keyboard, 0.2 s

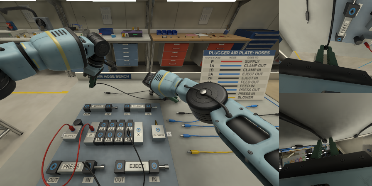R 228 413 421, 81 57 -15, 18 0 98, 23. L -251 289 409, -40 92 -1, -8 -5 -100, 12. Base. Head -1 41. Camera 428, 0 65 76, 100 0 0

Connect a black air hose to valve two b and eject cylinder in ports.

R> f1 L> x12
